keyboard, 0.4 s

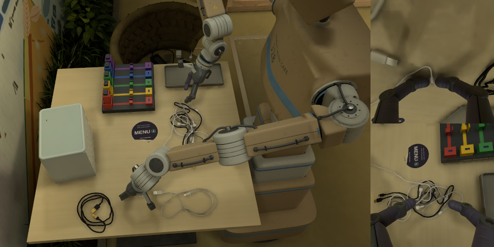R 16 1012 836, -39 90 -18, -2 19 98, 56, tips 0 -37 137, 0 36 136. L -158 1121 497, -25 94 23, -82 -7 -57, 8, tips 0 13 130, 0 -12 131. Base. Camera 1124, 1 82 57, 100 -1 0

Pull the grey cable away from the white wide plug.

R> a42 f23 s19 k6 e22 l18 x10 thumb 0 3 -4 index 0 -7 -3 L> d11 r24 w5 k1 e1 z6
